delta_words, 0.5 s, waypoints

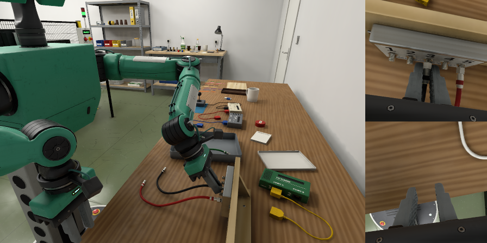R -212 385 299, 9 100 -3, -33 0 -94, 26. L 101 429 474, 55 81 -19, -29 -2 -96, 11. Base. Camera 511, 0 41 91, 100 0 0

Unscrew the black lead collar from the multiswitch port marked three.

R right 0 tipaway 0 L right 1 down 1 away 1 tipnear 50 tipleft 16 close 4 B500500500
